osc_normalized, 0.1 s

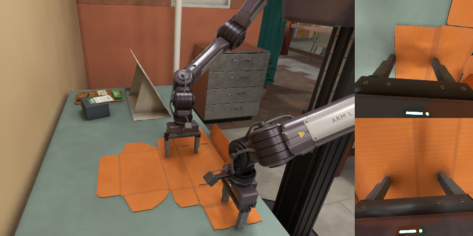R 473 -54 795, 0 8 -100, 100 0 0, 104. L 411 248 794, 0 -4 -100, -1 -100 4, 81. Base. Camera 694 659 1314, -24 -86 -45, -97 25 4

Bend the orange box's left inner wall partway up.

[0.000, 0.000, 0.000, 0.000, 0.000, 0.000, -0.89, 0.000, -0.002, 0.005, 0.000, 0.000, 0.000, -0.46, 0.000, 0.000, 0.000]
